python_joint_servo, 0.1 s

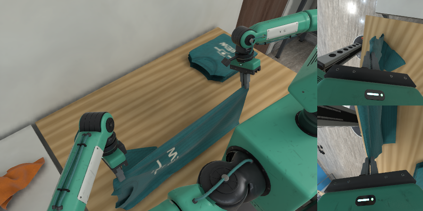R joints 103 53 -100 127 -65 93 -22, 375 -213 254, -35 -3 -94, 93 10 -35, 4. L joints 89 90 -84 132 109 -107 -39, 308 408 253, -35 -3 -94, 93 9 -35, 4. Torso joints 662. Base. Camera -27 489 989, 53 -35 -77, -55 -83 0
right.servo_j([1.794, 0.919, -1.743, 2.222, -1.126, 1.628, -0.390])
right.gripper.move(0.004)
left.servo_j([1.558, 1.564, -1.469, 2.310, 1.902, -1.869, -0.673])
left.gripper.move(0.004)
torso.move(0.662)
base.move(0.000, 0.000, 0.000)

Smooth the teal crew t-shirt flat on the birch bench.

right.servo_j([1.789, 0.933, -1.738, 2.254, -1.097, 1.634, -0.371])
right.gripper.move(0.005)
left.servo_j([1.552, 1.587, -1.463, 2.340, 1.931, -1.887, -0.659])
left.gripper.move(0.006)
